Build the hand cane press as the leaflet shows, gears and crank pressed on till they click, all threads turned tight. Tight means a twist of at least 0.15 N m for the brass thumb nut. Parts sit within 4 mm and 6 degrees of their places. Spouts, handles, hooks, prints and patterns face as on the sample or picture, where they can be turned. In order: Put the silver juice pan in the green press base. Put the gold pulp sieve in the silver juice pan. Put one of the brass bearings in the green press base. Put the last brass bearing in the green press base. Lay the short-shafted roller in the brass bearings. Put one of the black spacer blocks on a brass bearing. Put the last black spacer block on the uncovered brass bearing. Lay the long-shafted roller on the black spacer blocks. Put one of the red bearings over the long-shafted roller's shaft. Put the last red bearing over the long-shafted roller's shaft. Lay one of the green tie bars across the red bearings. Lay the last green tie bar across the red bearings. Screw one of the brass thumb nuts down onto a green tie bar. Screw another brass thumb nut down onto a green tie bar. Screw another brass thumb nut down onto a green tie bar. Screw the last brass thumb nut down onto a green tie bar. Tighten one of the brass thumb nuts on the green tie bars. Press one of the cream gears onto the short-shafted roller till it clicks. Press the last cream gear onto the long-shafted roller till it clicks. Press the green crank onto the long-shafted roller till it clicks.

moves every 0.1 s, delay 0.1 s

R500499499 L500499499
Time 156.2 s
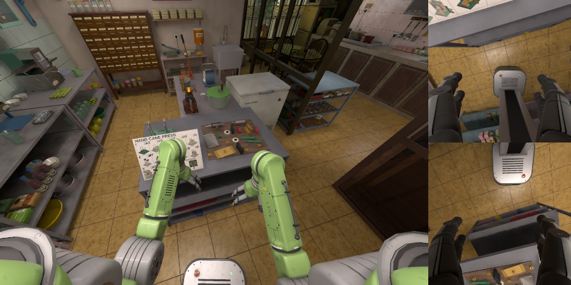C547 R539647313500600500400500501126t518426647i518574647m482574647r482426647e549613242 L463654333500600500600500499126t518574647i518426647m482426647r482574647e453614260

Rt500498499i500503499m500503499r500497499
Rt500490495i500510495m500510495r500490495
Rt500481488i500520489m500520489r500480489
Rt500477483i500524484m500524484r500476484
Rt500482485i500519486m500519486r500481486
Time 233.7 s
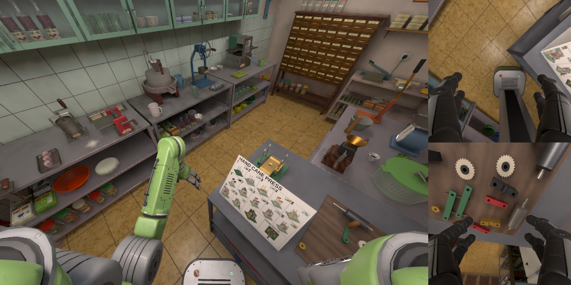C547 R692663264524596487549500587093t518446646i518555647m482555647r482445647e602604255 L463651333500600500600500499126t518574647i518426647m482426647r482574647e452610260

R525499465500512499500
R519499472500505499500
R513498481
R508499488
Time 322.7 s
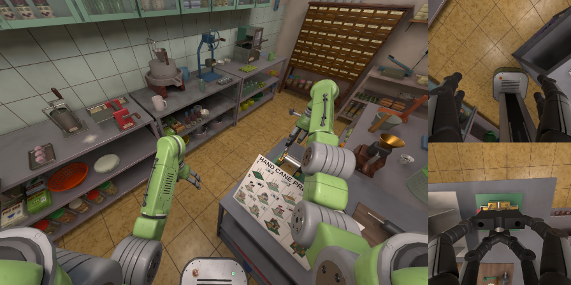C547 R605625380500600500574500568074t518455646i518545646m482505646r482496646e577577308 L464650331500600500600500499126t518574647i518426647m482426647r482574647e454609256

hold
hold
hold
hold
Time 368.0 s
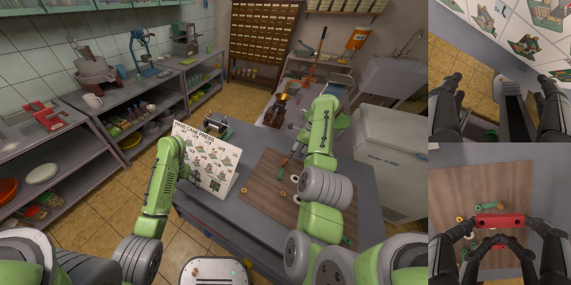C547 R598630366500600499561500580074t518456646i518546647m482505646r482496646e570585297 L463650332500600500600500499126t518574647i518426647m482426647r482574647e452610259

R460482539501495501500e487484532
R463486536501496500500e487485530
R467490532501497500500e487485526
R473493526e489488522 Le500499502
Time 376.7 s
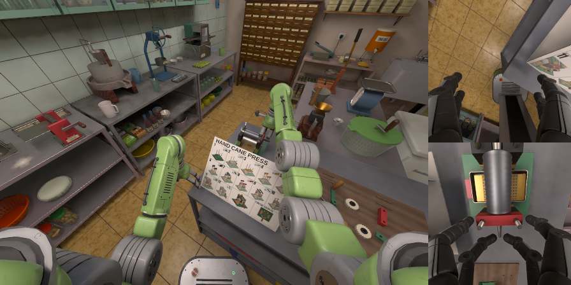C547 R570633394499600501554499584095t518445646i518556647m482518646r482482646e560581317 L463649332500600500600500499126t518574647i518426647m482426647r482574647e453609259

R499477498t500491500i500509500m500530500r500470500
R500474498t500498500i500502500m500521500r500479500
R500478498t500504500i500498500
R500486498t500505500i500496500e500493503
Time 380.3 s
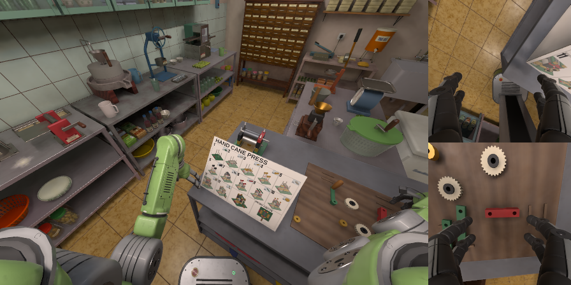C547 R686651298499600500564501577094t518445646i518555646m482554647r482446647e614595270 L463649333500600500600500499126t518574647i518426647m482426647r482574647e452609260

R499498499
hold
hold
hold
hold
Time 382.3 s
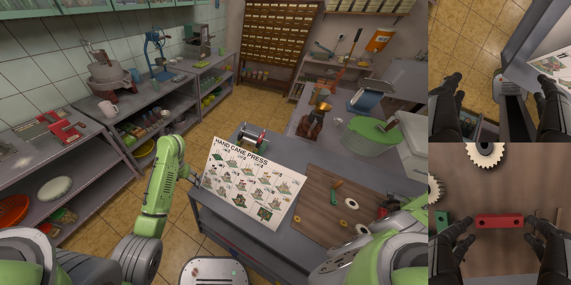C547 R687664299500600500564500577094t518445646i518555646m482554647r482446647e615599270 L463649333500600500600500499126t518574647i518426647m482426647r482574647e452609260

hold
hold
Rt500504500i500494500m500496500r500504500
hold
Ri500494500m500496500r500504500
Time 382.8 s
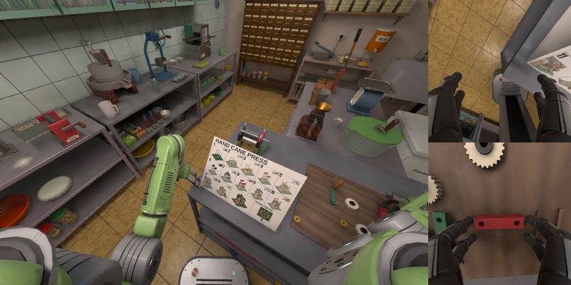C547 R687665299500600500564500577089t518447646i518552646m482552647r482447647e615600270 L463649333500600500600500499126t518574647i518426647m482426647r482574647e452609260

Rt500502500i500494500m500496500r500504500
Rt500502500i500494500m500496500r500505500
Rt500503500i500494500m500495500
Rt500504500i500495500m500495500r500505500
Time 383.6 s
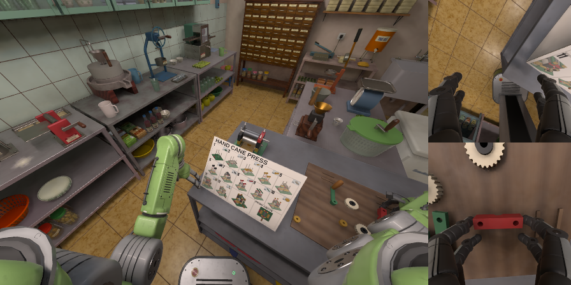C547 R687665299500600500564500577081t518450646i518546647m482542647r482458647e615600270 L463649333500600500600500499126t518574647i518426647m482426647r482574647e452609260

Rm500495500r500505500
Rm500495500r500505500
Rm500495500r500505500
Rm500495500r500505500
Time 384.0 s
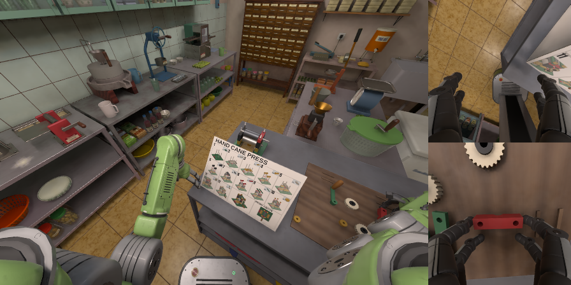C547 R687665299500600500564500577081t518449646i518547647m482536647r482464647e615600270 L463649333500600500600500499126t518574647i518426647m482426647r482574647e452609260

Rm500495500r500505500
Rm500495500r500505500
Rm500494500r500505500
Rm500494500r500505500
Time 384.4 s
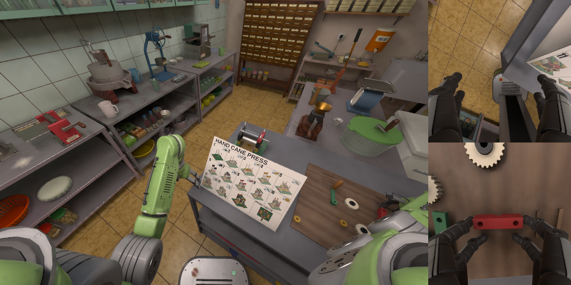C547 R687665299500600500564500577081t518449646i518547647m482531647r482469647e615600270 L463649333500600500600500499126t518574647i518426647m482426647r482574647e452609260

Rm500494500r500506500
Rm500494500r500506500
Rm500494500r500506500
Rm500494500r500506500
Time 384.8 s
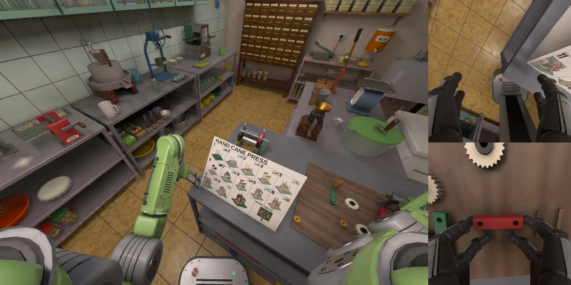C547 R687665299500600500564500577081t518449646i518547647m482523647r482476647e615600270 L463649333500600500600500499126t518574647i518426647m482426647r482574647e452609260

Rm500494500r500506500
Rm500494500r500506500
Rm500494500r500506500
Rm500494500r500506500
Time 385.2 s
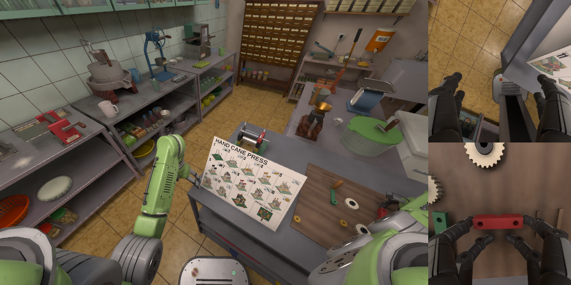C547 R687665299500600500564500577081t518449646i518547647m482516647r482483647e615600270 L463649333500600500600500499126t518574647i518426647m482426647r482574647e452609260

Rm500494500r500506500
Rm500494499r500506499
Rm500494499r500506499
Rm500495500r500505500
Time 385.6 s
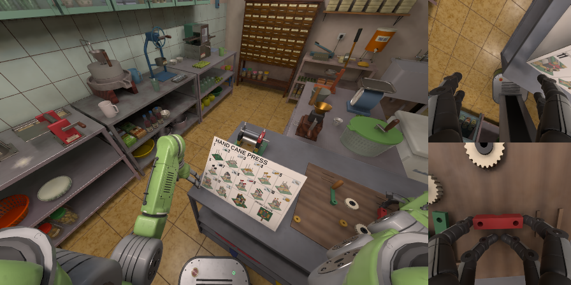C547 R687665299500600500564500577081t518449646i518547647m482509647r482490647e615600270 L463649333500600500600500499126t518574647i518426647m482426647r482574647e452609260

Rr500504500
Rt500511500i500489499m500491496r500509496
Rt500526497i500468494m500473483r500526483
Rt500504500i500496500m500495498r500505498
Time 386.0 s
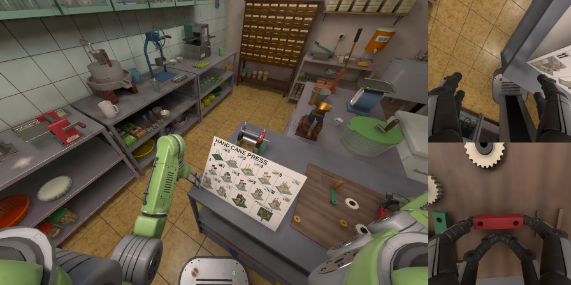C547 R687665299500600500564500577076t518453647i518545647m482505647r482494646e615600270 L463649333500600500600500499126t518574647i518426647m482426647r482574647e452609260

Rt500517499i500475496m500478488r500521489
Rt500531495i500455488m500463474r500536475
Rt500539491i500446481m500457464r500543465
R499496499
R499492499t500539490i500446480m500457464r500543465
R497485501
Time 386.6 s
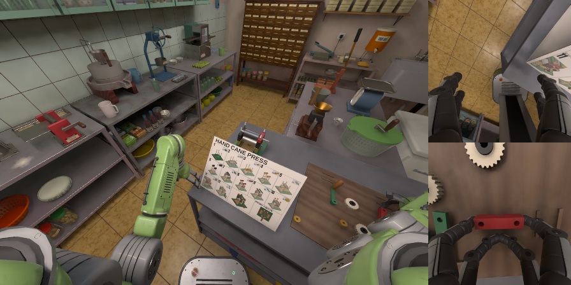C547 R687665299500600500564500577074t518454646i518544647m482504646r482495646e615599270 L463649333500600500600500499126t518574647i518426647m482426647r482574647e452609260

R494478503
R486477510500496500500
R473483521500491501500
R464485529500484501500
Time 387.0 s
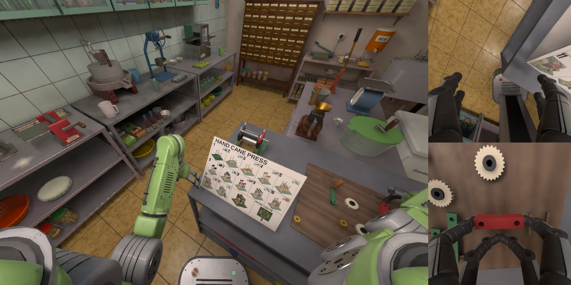C547 R683657303500600500560500580074t518455646i518544646m482504646r482495646e613599271 L463649333500600500600500499126t518574647i518426647m482426647r482574647e452609260

R459480533500476500500
R458475534500471500500e478504514
R458472534500468501500e481500515
R460469533500465501500e484494515
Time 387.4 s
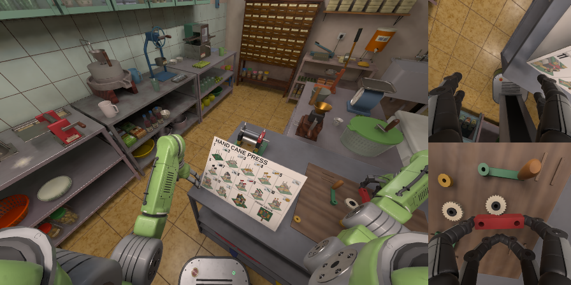C547 R666648317501600500528500596074t519455646i518544646m482504646r482495646e603602276 L463649333500600500600500499126t518574647i518426647m482426647r482574647e452609260

R461468532500463501500
R462468531500462501500
R462469531500462501500
R463470530500462501500
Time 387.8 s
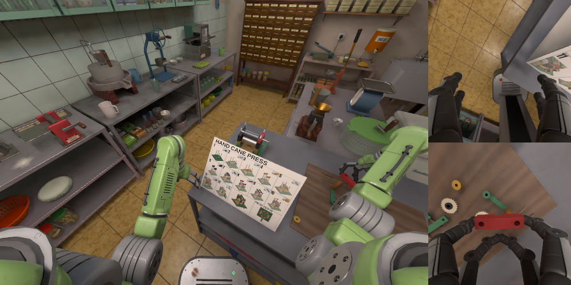C547 R650636331501600500474500597074t519455646i518544646m482504646r482495646e595599282 L463650333500600500600500499126t518574647i518426647m482426647r482574647e452610260

R464473529500462501500
R466476528500462500500
R466478527500462500500
R465482527500462501500
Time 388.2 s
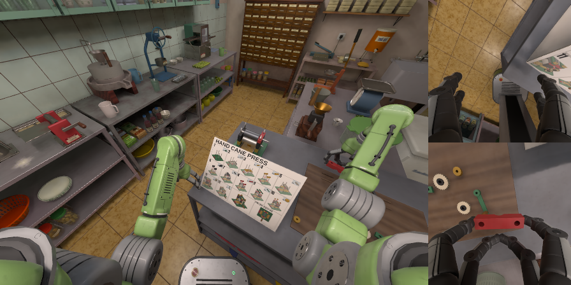C547 R637627342501600500431500573074t519455646i518544646m482504646r482495646e589592288 L463650332500600500600500499126t518574647i518426647m482426647r482574647e452610259

R465486527500463501500
R465491528500463500500
R465495528500462500500
R465497528501462500500
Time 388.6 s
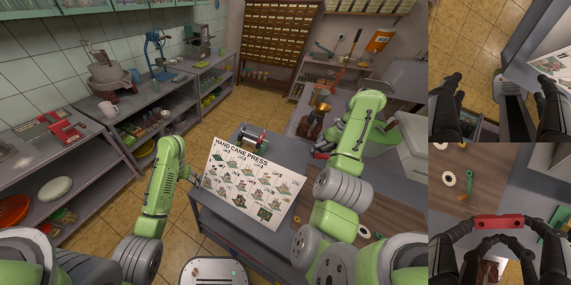C547 R620621356500600500401500517074t519455646i518544646m482504646r482495646e582587294 L463650332500600500600500499126t518574647i518426647m482426647r482574647e452610259

R464497529501463500500
R461498530500463500500
R459497532500463500500
R458498534501464500500
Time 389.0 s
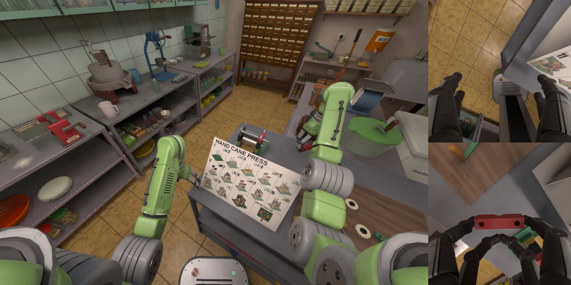C547 R604621369500600500408500462074t519455646i518544646m482504646r482495646e576586302 L463650332500600500600500499126t518574647i518426647m482426647r482574647e452610259

R456498536501465500500
R456498534501469500500
R459497532501475500500
R466498527501483500500
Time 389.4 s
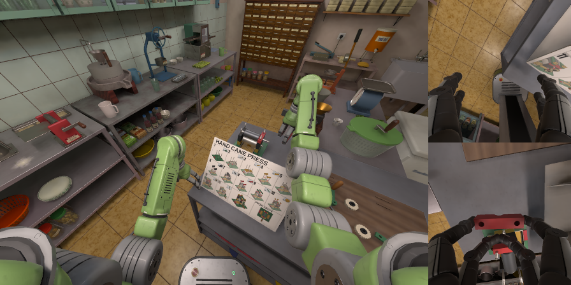C547 R586621385500600500437500422074t519455646i518544646m482504646r482495646e569586313 L463650332500600500600500499126t518574647i518426647m482426647r482574647e452610259

R473498521501492500500
R481498514501497500500
R488497508
R494498504
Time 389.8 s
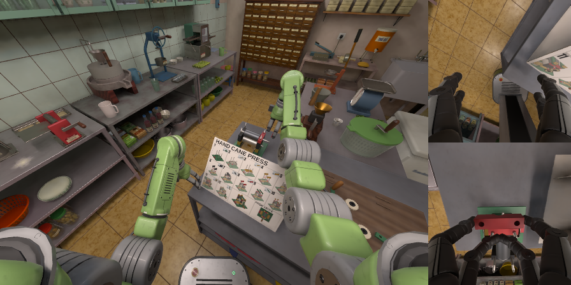C547 R576621394500600500448500415074t519455646i518544646m482504646r482495646e563583321 L463650332500600500600500499126t518574647i518426647m482426647r482574647e453610259

hold
R499498498
hold
R499498498
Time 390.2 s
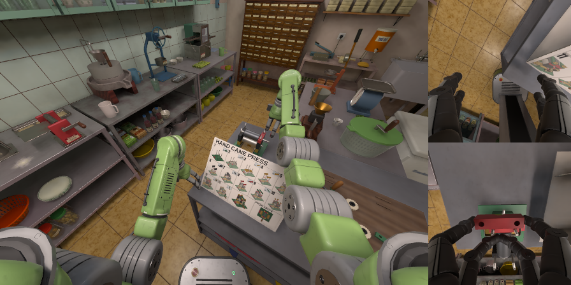C547 R575621395500600500447500415074t519455646i518544646m482504646r482495646e562582322 L463650332500600500600500499126t518574647i518426647m482426647r482574647e452610259

hold
B501501500
B504507500
B510519500
B517532500
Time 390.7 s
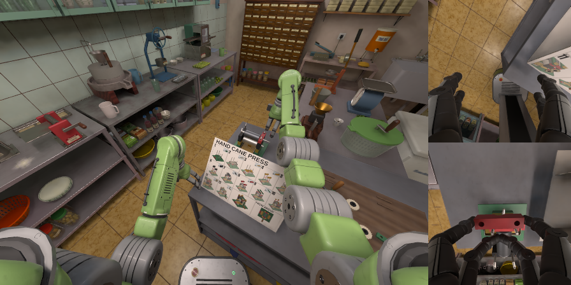C547 R574621395499600501447500415074t519455646i518544646m482504646r482495646e562582322 L463650333499600500600501499126t518574647i518426647m482426647r482574647e452610259

B524542500
B528549500
B529552500
B527550500
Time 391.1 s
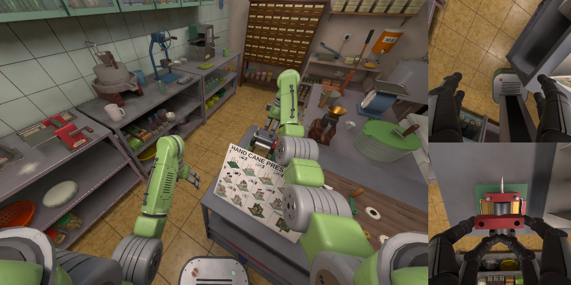C547 R574621395500600500447500415074t519455646i518544646m482504646r482495646e565582320 L463650333500600500600500499126t518574647i518426647m482426647r482574647e455610258

B524543500
B519534500
B512522500
B504509500
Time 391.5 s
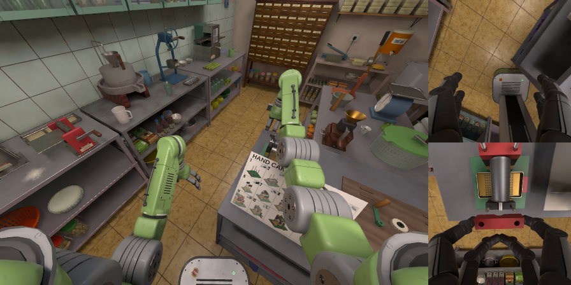C547 R575621394500600500447500415074t519455646i518544646m482504646r482495646e565582320 L464650331500600500600500499126t518574647i518426647m482426647r482574647e456610257

hold
hold
hold
hold
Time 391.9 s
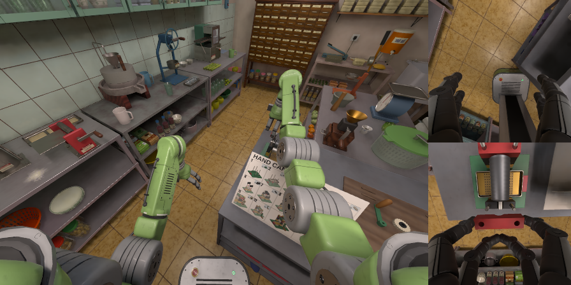C547 R575621395500600501447500415074t519455646i518544646m482504646r482495646e562582322 L463650332500600500600500499126t518574647i518426647m482426647r482574647e452610259

hold
hold
hold
hold
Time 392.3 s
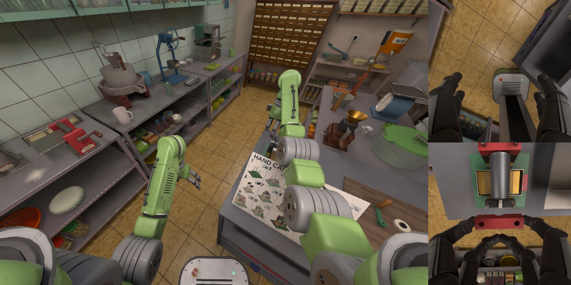C547 R575621395500600500447500415074t519455646i518544646m482504646r482495646e563582321 L464650332500600500600500499126t518574647i518426647m482426647r482574647e453610259

hold
hold
hold
hold
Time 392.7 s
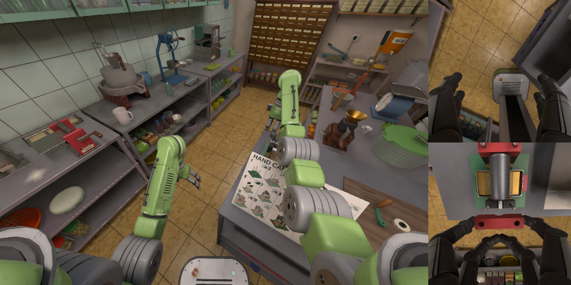C547 R575621395500600501447500415074t519455646i518544646m482504646r482495646e562582322 L463650332500600500600500499126t518574647i518426647m482426647r482574647e452610259

hold
hold
hold
hold
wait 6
